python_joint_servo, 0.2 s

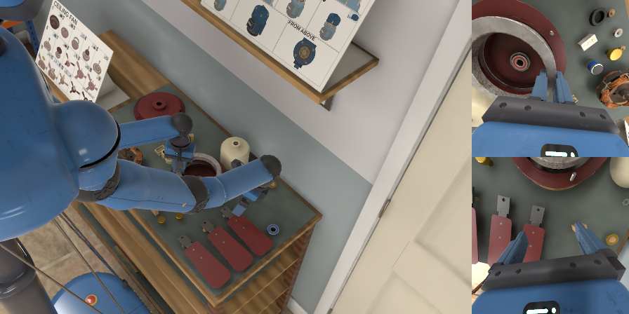R joints 1 34 40 15 -82 61, 580 -164 890, -13 26 -96, 91 42 0, 94. L joints -19 16 69 -1 -88 59, 500 77 884, -3 3 -100, -64 77 5, 17. Torso joints 845. Base. Camera -131 -797 2284, 45 44 -78, 75 -66 6
right.servo_j([0.014, 0.586, 0.704, 0.267, -1.429, 1.066])
right.gripper.move(0.094)
left.servo_j([-0.331, 0.284, 1.204, -0.023, -1.528, 1.024])
left.gripper.move(0.017)
torso.move(0.845)
base.move(0.000, 0.000, 0.000)

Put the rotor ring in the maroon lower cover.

right.servo_j([0.015, 0.583, 0.711, 0.267, -1.431, 1.067])
left.servo_j([-0.327, 0.271, 1.231, -0.015, -1.527, 1.022])
left.gripper.move(0.000)
